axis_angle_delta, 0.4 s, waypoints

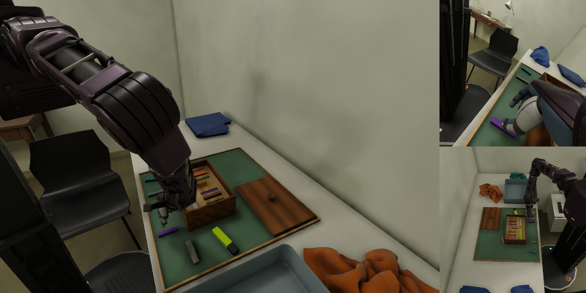R 169 -289 71, -23 10 -97, 40 92 0, 14, tips 12 21 104, 13 58 105, 6 37 62, -9 34 55, -18 32 50. Base. Camera -45 -729 573, 64 59 -49, 66 -75 -3

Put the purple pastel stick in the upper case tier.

position: -0.7 -0.1 -3.3; rotation: 0.50 0.87 0.00 0.5; gripper: 1.3; thumb: 0.0 -0.1 0.0; index: 0.0 0.1 0.0; middle: 0.0 0.0 -0.1; ring: 0.0 0.0 0.0; little: 0.0 0.0 0.0
base: 0.0 0.0 0.0
